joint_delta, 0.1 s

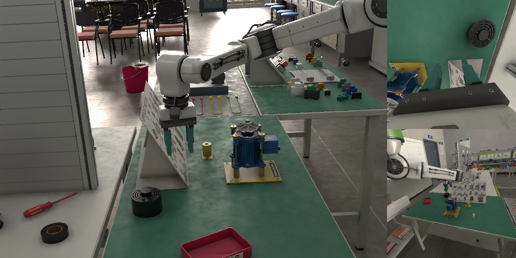R joints 43 71 -93 98 71 -90 136, 878 1 889, -1 0 -100, 99 17 -1, 49. Torso joints 450. Base. Camera 839 1113 1369, 0 -93 -36, -100 2 -5

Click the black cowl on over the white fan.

R409492506362493543459500 B500500500
